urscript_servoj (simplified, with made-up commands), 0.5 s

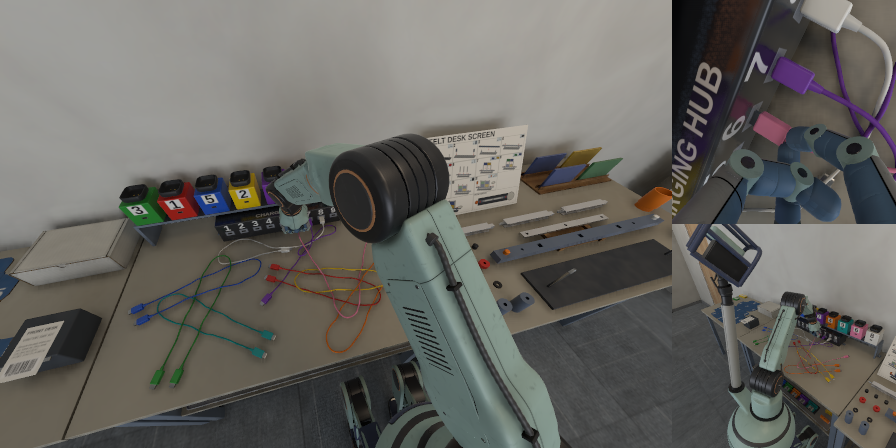R joints -22 34 85 -23 34 -138, 587 203 52, 34 -3 -94, -94 7 -34, 16, tips 0 28 102, 6 8 145, -7 9 145. Torso joints 146. Base. Camera 58 192 644, 64 -16 -75, -24 -97 0
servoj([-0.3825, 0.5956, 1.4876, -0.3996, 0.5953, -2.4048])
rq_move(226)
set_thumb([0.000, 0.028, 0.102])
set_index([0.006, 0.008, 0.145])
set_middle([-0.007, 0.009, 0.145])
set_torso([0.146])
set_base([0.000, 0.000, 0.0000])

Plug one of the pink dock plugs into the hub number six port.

servoj([-0.3718, 0.6253, 1.4230, -0.3774, 0.6180, -2.4391])
rq_move(247)
set_thumb([0.000, 0.028, 0.101])
set_index([-0.005, -0.003, 0.138])
set_middle([0.001, 0.000, 0.139])
